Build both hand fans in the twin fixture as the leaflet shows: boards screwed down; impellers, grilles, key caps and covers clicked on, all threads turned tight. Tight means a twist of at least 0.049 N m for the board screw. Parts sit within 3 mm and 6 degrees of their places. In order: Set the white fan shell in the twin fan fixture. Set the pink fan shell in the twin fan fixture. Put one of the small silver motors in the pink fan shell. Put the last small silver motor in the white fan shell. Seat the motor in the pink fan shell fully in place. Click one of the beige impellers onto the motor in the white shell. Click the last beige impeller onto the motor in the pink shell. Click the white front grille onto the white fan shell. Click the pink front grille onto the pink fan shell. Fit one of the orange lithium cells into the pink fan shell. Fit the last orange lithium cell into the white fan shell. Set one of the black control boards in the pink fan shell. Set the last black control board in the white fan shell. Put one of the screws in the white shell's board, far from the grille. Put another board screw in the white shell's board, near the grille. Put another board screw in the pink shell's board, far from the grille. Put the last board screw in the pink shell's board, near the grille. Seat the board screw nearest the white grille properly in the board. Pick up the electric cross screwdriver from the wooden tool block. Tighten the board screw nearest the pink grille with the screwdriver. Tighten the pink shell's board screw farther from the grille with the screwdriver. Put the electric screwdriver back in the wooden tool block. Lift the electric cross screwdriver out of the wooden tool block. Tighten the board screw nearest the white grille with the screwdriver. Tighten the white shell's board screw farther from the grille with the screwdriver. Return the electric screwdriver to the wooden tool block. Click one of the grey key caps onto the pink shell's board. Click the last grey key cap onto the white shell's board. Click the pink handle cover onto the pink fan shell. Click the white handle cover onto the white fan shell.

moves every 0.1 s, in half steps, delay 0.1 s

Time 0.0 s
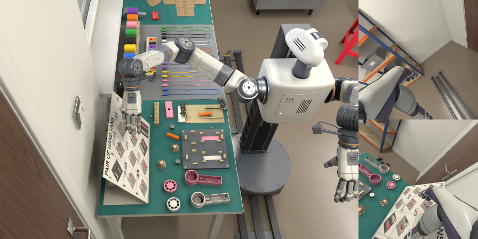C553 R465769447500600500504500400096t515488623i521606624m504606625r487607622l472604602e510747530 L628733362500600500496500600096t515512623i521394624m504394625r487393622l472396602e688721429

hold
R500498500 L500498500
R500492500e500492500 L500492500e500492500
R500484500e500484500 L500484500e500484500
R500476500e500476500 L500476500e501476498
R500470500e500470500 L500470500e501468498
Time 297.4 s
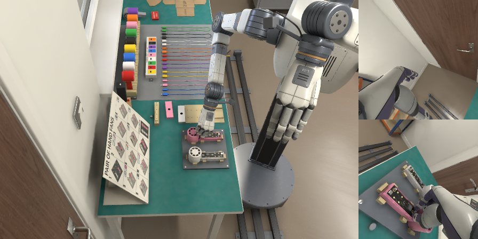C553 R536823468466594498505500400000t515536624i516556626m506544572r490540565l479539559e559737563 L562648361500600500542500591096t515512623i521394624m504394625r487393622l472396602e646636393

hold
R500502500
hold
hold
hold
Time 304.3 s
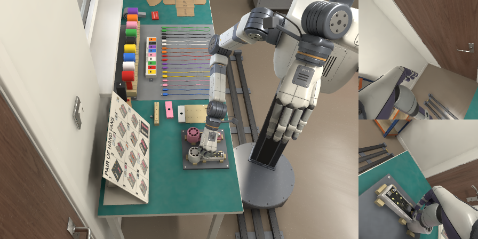C553 R537823440466594495505497400000t515538624i516557625m507544573r491540565l479539559e556754544 L562648361500600500542500591096t515512623i521394624m504394625r487393622l472396602e646636393

R503500505
R502500504
hold
hold
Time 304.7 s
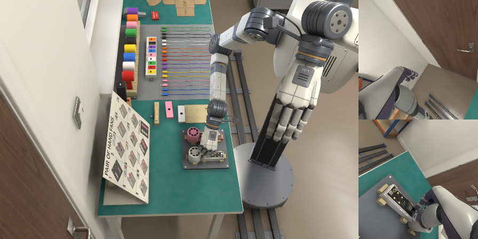C553 R537823441466594495505497400000t515537624i516557625m507544573r491540565l479539559e557753545 L562648361500600500542500591096t515512623i521394624m504394625r487393622l472396602e646636393

hold
R500502500
R502502501
R502502501
R500502500
hold
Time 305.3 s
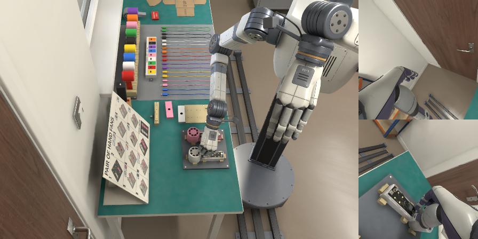C553 R538823441466594495505497400000t515537624i516557625m507544573r491540565l479539559e557753545 L562648361500600500542500591096t515512623i521394624m504394625r487393622l472396602e646636393

R500502500
hold
Ri500498500
hold
hold
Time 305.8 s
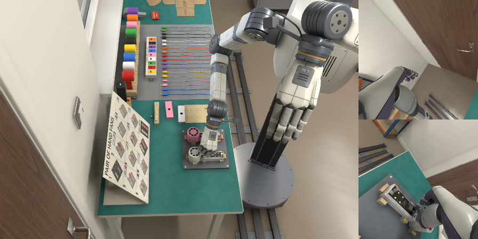C553 R538824441466594495505497400000t515538624i516557625m507544573r491540565l479539559e557753545 L562648361500600500542500591096t515512623i521394624m504394625r487393622l472396602e646636393

hold
hold
R500502500
hold
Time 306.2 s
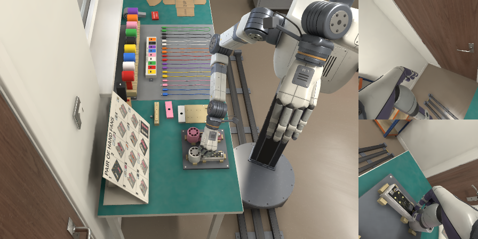C553 R538824441466594495505497400000t515538624i516557626m507544573r491540565l479539559e557753545 L562648361500600500542500591096t515512623i521394624m504394625r487393622l472396602e646636393

Rt500501500
hold
hold
hold
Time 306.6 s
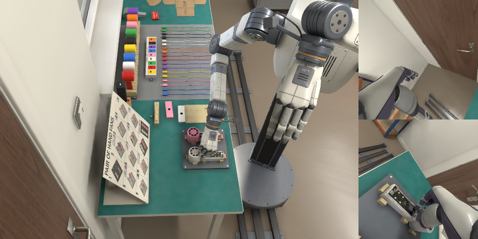C553 R538824441466594495505497400000t515538624i516557626m507544573r491540565l479539559e557753545 L562648361500600500542500591096t515512623i521394624m504394625r487393622l472396602e646636393

R499502502
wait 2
Ri500499500
Rt500499500i500499500
Rt500497500i500502500
Rt500496500i500504500
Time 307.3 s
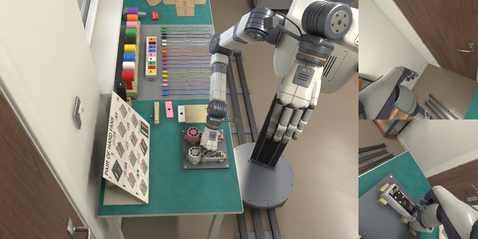C553 R538824441466594495505497400000t515538624i516557626m507544573r491540565l479539559e557753545 L562648361500600500542500591096t515512623i521394624m504394625r487393622l472396602e646636393

hold
Rt500496501
Rt500495501i499504500
Rt500494501
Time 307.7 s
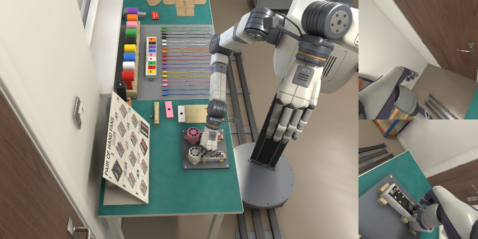C553 R537824441466594495505497400000t515538623i516558625m507544573r491540565l479539559e557753545 L562648361500600500542500591096t515512623i521394624m504394625r487393622l472396602e646636393

Ri499505501
R500500500t500493501
R500496500t500493502
R500494500t500492502i499506501
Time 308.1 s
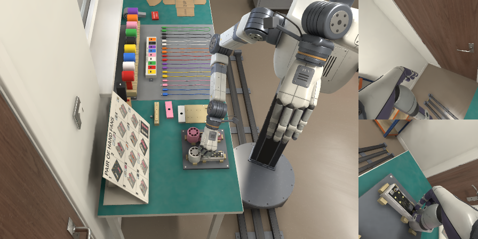C553 R538824441466594495505497400000t515537623i516559625m507544573r491540565l479539559e557753545 L562648361500600500542500591096t515512623i521394624m504394625r487393622l472396602e646636393

Rt500493502i499505501
R498496499t500501500i499502500
Ri500498500m500500501r500500501l500500501
hold
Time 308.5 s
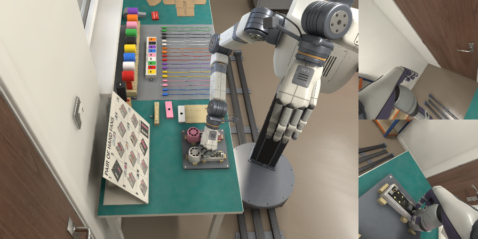C553 R537823441466594495505497400009t515530625i515564626m507544573r491540565l479539559e557753546 L562648361500600500542500591096t515512623i521394624m504394625r487393622l472396602e646636393

Ri500498500
R501498498m500500501
R501484498
R501470498
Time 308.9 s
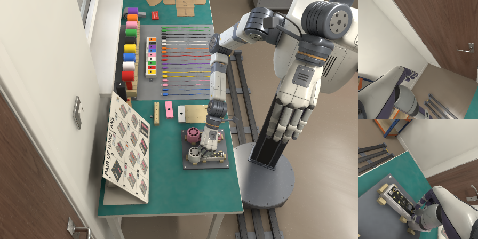C553 R537822441466594495505497400005t515532624i515562626m507544574r491540566l479539559e556753546 L562648361500600500542500591096t515512623i521394624m504394625r487393622l472396602e646636393

R500462500
R500466500
R500478500
hold
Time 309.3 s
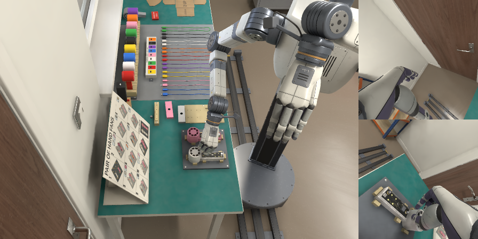C553 R538815441466594495505497400005t515532624i515561626m507544574r491540566l479539559e555751547 L562648361500600500542500591096t515512623i521394624m504394625r487393622l472396602e646636393

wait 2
Rt500499500i500502500m500500501
Rt500490502i500513502m499501512
Rt500474502i503528502m498511532
Rt500462500i506534500m497542547
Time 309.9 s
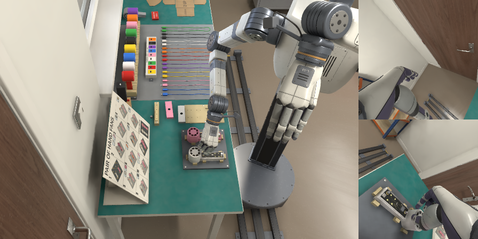C553 R538815441466594495505497400009t515531625i515565626m506544577r491540566l479539559e554751547 L562648361500600500542500591096t515512623i521394624m504394625r487393622l472396602e646636393

Rt500465497i506531497m500557539
Ri506519496m502546518
Rm502528502
hold
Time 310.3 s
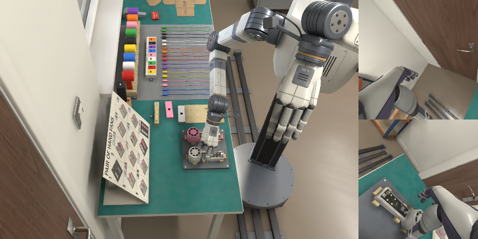C553 R538815441466594495505497400093t515491624i522603625m505595626r491540566l479539559e554751547 L562648361500600500542500591096t515512623i521394624m504394625r487393622l472396602e646636393

Rm500506500
R493492505t500511501i500484501m500488500
R483478512501500498500m500487500
R467456522501500496500t500514501i500486501m500488500
